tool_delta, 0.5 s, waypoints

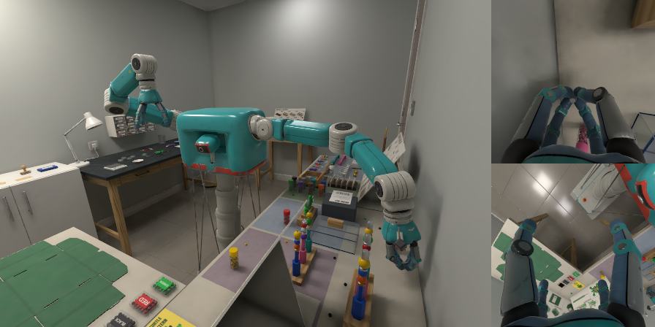R -365 98 916, 0 100 0, 85 0 -53, 126, tips 0 -73 123, 72 0 123, 0 72 123, -72 0 123. L 394 446 498, 19 97 -14, -95 14 -26, 7, tips 0 11 123, 10 0 123, 0 -10 123, -11 0 123. Base. Camera 496, -1 29 96, 100 5 0

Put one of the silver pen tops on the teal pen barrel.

R501500500500500500500 L436521426500500500493t500494497i489500494m500510495r510500495 B500500500
